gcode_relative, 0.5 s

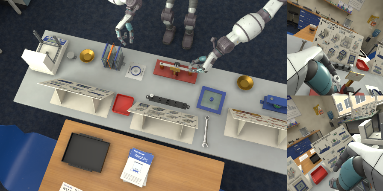R 729 -206 254, 67 46 -58, 58 -82 1, 10, tips 21 36 154, 24 79 155, 9 55 93. L 755 230 161, 14 -81 -57, -98 -19 2, 8, tips 21 -38 153, 23 -77 155, 9 -56 78. Base. Camera 1622 269 1933, -32 -15 -94, -28 96 -6

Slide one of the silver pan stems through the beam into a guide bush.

T1 G91 G1 X0.0 Y0.0 Z0.0 A0.0 B0.0 C0.0 S10.4
T2 G91 G1 X-9.6 Y6.1 Z-10.4 A0.0 B0.0 C0.0 S0.0
